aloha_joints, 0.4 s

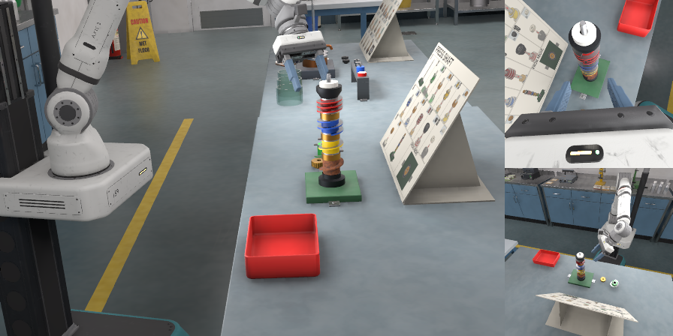R joints -20 22 95 -45 58 -83, 646 71 1010, 38 -51 -77, -80 -60 0, 62. Torso joints 396. Camera 1006 -1502 1383, -29 90 -33, 96 29 -7
[-0.351, 0.391, 1.662, -0.791, 1.020, -1.456, 0.57, 0.396]

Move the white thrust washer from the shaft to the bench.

[-0.272, 0.354, 1.703, -1.029, 0.879, -1.482, 0.57, 0.396]
